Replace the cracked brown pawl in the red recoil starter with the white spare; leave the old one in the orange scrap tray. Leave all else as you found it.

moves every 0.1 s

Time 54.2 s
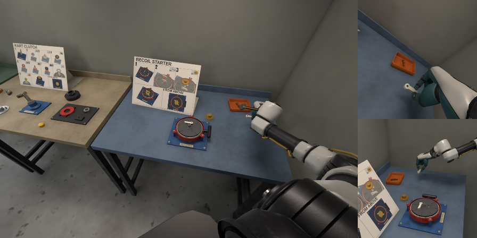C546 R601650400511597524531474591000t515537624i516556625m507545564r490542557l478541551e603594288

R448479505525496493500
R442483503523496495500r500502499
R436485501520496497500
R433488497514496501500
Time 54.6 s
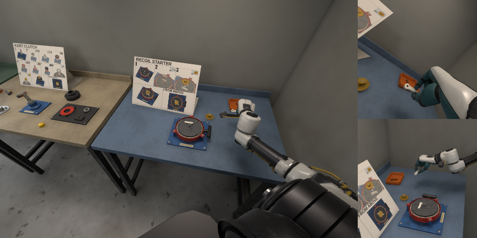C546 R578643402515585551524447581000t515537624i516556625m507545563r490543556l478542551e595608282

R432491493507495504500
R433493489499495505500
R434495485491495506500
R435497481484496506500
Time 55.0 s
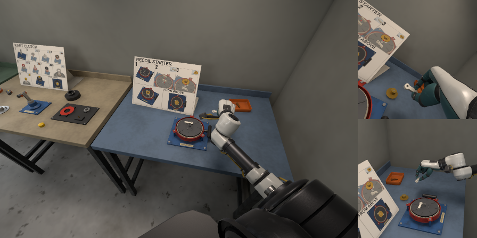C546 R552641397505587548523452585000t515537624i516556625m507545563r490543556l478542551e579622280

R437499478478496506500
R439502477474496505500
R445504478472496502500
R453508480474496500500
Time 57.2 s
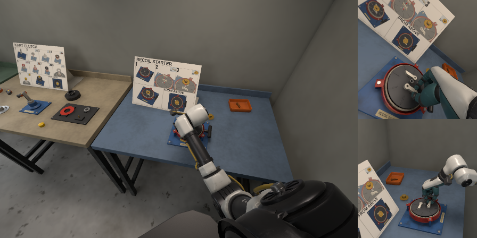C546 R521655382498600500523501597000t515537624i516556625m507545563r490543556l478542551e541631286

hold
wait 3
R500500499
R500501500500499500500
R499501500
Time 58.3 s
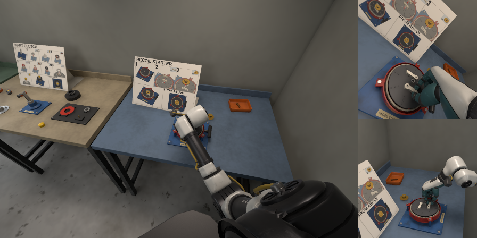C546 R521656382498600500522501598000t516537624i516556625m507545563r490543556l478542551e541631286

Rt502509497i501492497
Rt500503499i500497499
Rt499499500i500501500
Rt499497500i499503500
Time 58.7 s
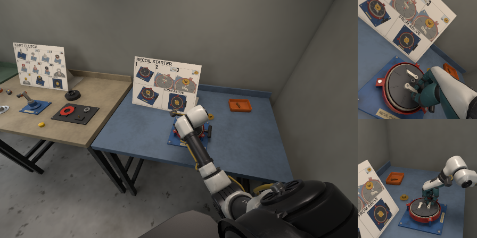C546 R521656382498600500522501598001t515535625i516558625m507545563r490543556l478542551e541631286

Rt500495500i500505500
R500496499t500495500i500506500m500498503r500498504l500499502
R500493499t500497500i500504500m500499503r500499503l501498506
R499489500m500499507r500498507l500499504
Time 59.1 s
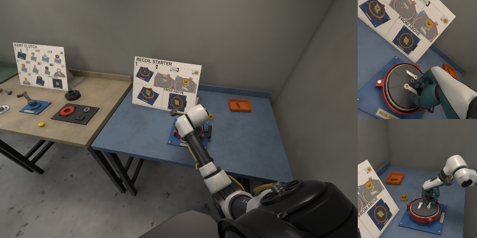C546 R521655382498600500522501598008t515530625i516563625m507544566r490542559l478540555e541631286

R499486499i499500500r500499504
R499486499r500500504l500500502
R500488499m499500502r500500502
Rm499500502r500500502
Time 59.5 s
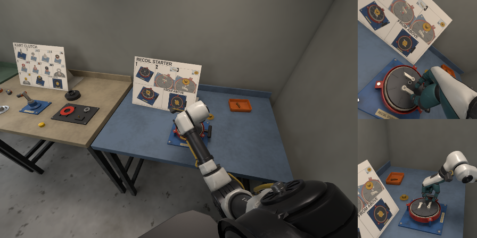C546 R521650382498600500522501598008t515530625i515563625m506543571r490541564l478540557e541631287

R499496499m500500502r500500502l500500502
R499498499m500500502r500500502
Rm500500502r500499501
Rr500499501l501499501
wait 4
R499499499
hold
hold
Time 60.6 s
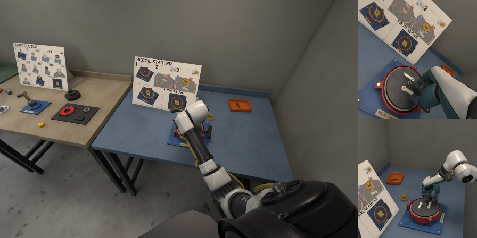C546 R521650382498600500522501598008t515530625i515563625m506543574r490540566l479539560e541631287

hold
R507496509502498500500t500490500i500510500
R517494520506495500500
R528492533514491498500
R536492542520487497500
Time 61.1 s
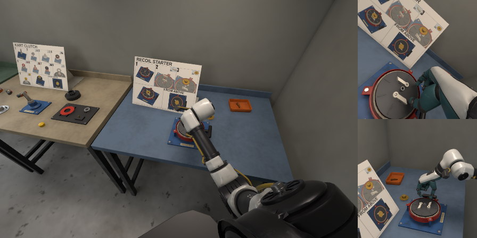C546 R527649390498600508516493598021t515521625i515572625m506543574r490540566l479539560e549629290

R541495549517484496500
R542499552509482495500
R536505548497484496500
R530510542487485497500
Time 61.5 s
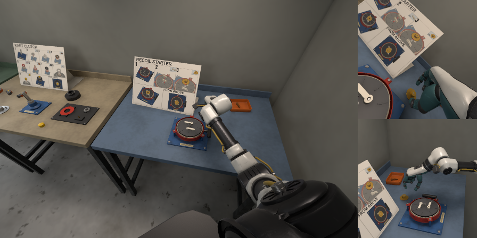C546 R542649410500598520493481598023t515521625i515573625m506543574r490540566l479539560e562620300

R521514530484488499500
R514518520486490499500
R507521509491493500500
R502518503
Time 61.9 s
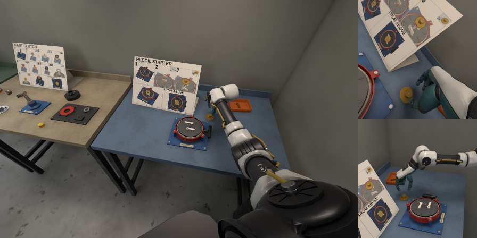C546 R549657418500600500479500598023t515521625i515573625m506543574r490540566l479539560e557609314

R500511499
hold
R500499498
hold
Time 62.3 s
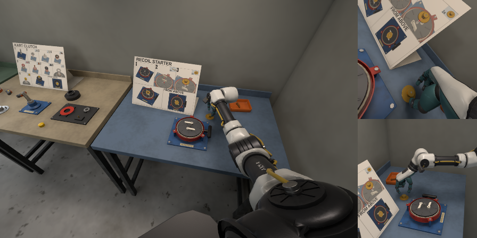C546 R550661419500600500478500597023t515520625i515573625m506543574r490540566l479539560e555609315

hold
R500502499t500501500i500499500
R500507499500499499500
R499508499
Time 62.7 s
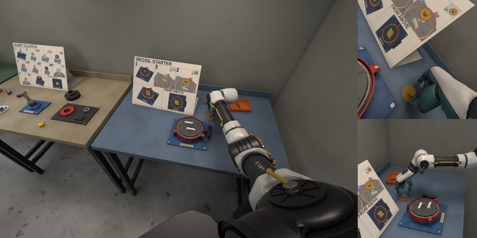C546 R550663419500600500477500597022t515521625i515573625m506543574r490540566l479539560e555609315

R499506499
R499506499
R500508498
R500507498
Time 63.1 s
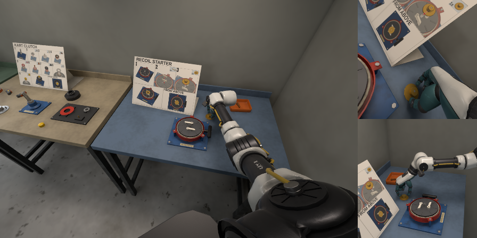C546 R550667419501600500477500597021t515521625i515572625m506543574r490540566l479539560e553609316

R500504498t500505500i500495500
R499501499
Rt500505500i500495500
R500499498t500505500i500495500
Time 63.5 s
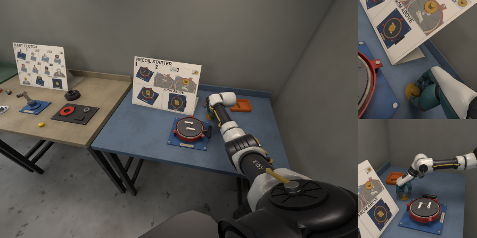C546 R550668419500600500477500597014t515527625i515568625m506543574r490540566l479539560e552608316

Rt500505500i500495500
Rt500505500i500495500
Rt500502499i500497499
Rt500507498i501492498m500500499r500500498l500500499
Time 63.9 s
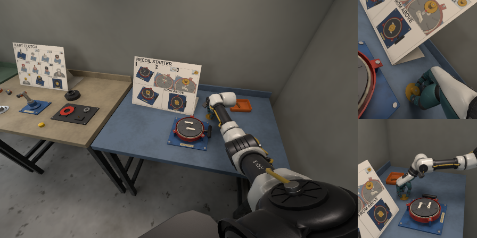C546 R550668419500600500477500597010t515529625i515565626m506543574r490540566l479539560e552609316

Rt501512496i502487496m500500497r500500497l501500497
Rt501514496i502486496
Rt501515496i502486496m500500497r500500497l501500497
Rm500500497r500500497l501500497
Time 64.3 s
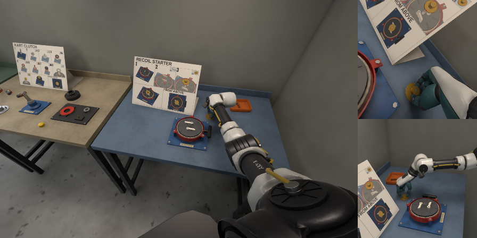C546 R550668419501600500477500597009t515530624i516564625m506543570r490540563l479539556e552609316

R499497498m500500497r500500497
R499496498m500500497r500500497l500500498
Rm500500497r500500497l500500498
hold
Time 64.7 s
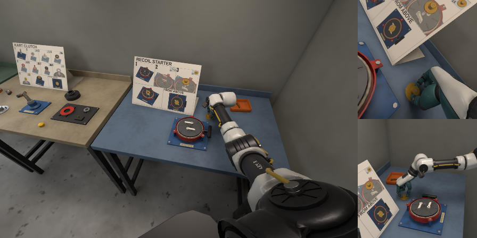C546 R550668419500600500477500597009t515530624i516564626m506544567r491540559l479539553e552609316

R500498498m500500497r500501498l500501498
hold
R499491498
R499478498m500501498r499501499l500501499
R496462495500497500500
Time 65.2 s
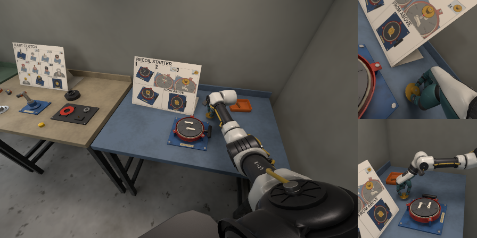C546 R550663419501600500477500597009t515530624i516564626m506544563r490541557l479540551e554609315

R489449488500491500500
R479446479500483500500r500501499l500501499
R470452471500474500500
R467465467499467501500
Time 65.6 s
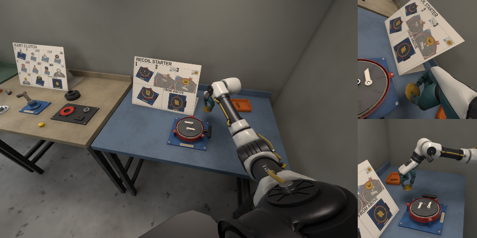C546 R541645411501600501452500588009t515530624i516564626m506545563r490542556l478542551e562610312

R467477469499464501500
R471486472499463501500
R474491475500463500500
R476494477500462500500
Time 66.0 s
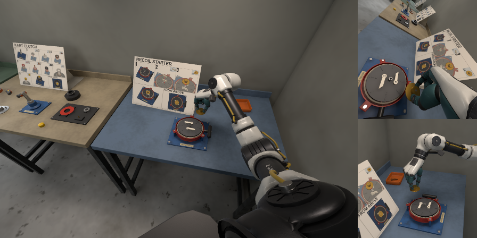C546 R530640400501600501416501555009t515530624i516564626m506545563r490542556l478542550e565609312

R478497479499462501500
R480499481499463501500
R482500483499463501500
R483503484500464500500
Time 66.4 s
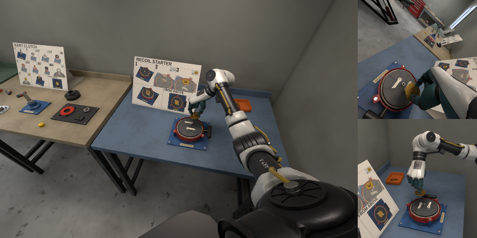C546 R523640393500600500400500507009t515530624i516564626m506545563r490542556l478542550e558606317

R485504485500463500500
R487505487500464500500
R490506489500467500500
R492507491500470500500
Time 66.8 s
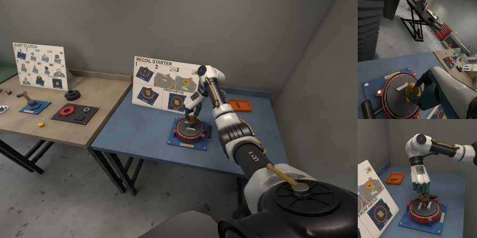C546 R518644389500600500408500461009t515530624i516564626m506545563r490542556l478542550e547602323

R494507493500475500500
R496506495500480500500
R498506497500487499500
R499504497500492499500
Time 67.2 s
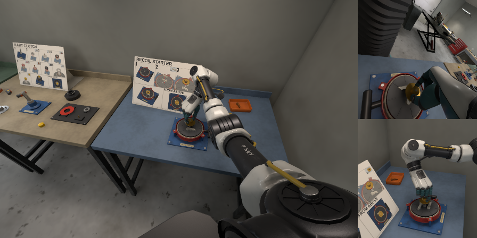C546 R517647388500600500421500439009t515530624i516564626m506545563r490542556l478542550e538596327

hold
hold
Rt503514496r500501500
hold
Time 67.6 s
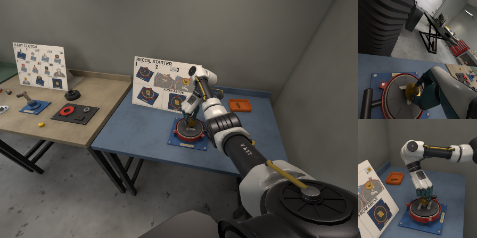C546 R517647388500600500422500438009t516530624i516564626m506545563r490542556l478542550e536595328

hold
R500500499
R500502499
R500503499t500514496
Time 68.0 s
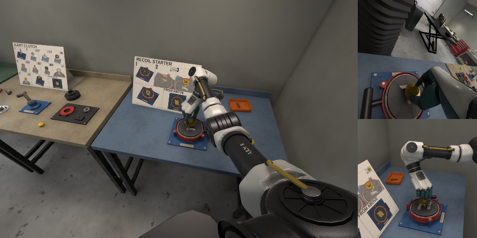C546 R517649388500600500422500438009t517530624i516564626m506545563r490543556l478542550e536594328

R500502498
R500502498
R500503498
R499503498
